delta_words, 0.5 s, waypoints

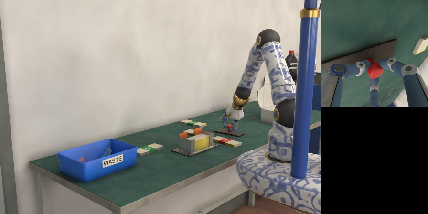R 360 530 1966, -15 84 52, -21 -54 81, 20, tips 0 -17 145, 16 9 146, -16 9 146. Base. Camera 1387, 0 21 98, 100 1 0

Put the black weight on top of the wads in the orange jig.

R up 6 near 1 tipaway 0 close 15t500510495i484492491m518490490 B500500500
